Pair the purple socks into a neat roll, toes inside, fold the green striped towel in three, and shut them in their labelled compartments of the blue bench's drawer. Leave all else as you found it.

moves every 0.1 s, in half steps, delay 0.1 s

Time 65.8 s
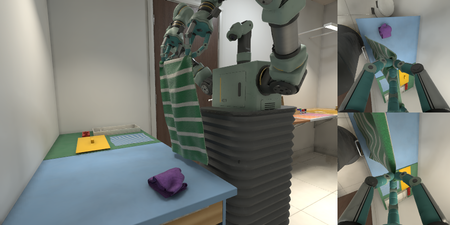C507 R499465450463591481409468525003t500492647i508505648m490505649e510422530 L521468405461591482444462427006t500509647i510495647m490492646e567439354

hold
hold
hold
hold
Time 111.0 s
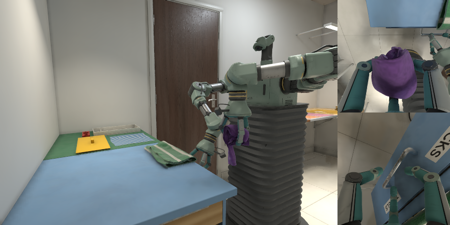C507 R533599450455587478422450463056t500464646i531518647m469518647e547503515 L564548405500600500417500556031t500528646i518489647m482489647e632483384

R484530494
hold
hold
R502498502t500504500i496498500m504498500
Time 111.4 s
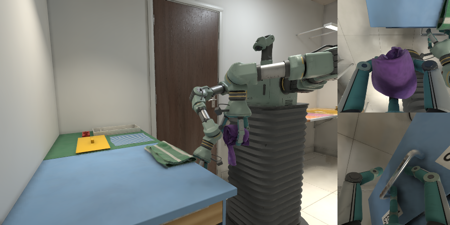C507 R530605449455586478422450463056t500464646i531518647m469518647e548507515 L564548405500600500417500556031t500528646i518489647m482489647e632483384

Rt500505500
Ri495497500m504498500
Rt500505500i496497500m504498500
Rt500505500i496497500m504498500
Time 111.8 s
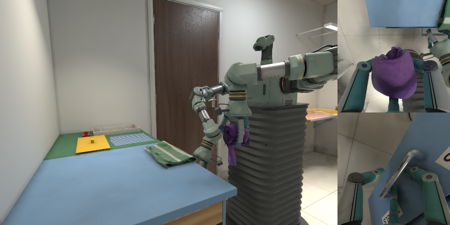C507 R530605448455586478422450463047t500469646i527516647m473516647e548508515 L564548405500600500417500556031t500528646i518489647m482489647e632483384

Ri495497500m504498500
Rt500505500i495498500m504497500
Rt500505500i495498500m504497500
Ri495497500m504497500
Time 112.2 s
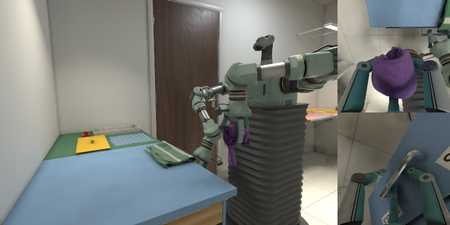C507 R530605448455586478422450463035t500475646i522513647m477513647e548508515 L564548405500600500417500556031t500528646i518489647m482489647e632483384

Rt500505500i496497500m504498500
Rt500504500i495497500m504498500
Rt500505500i495497500m504498500
Rt500505500i495497500m504498500
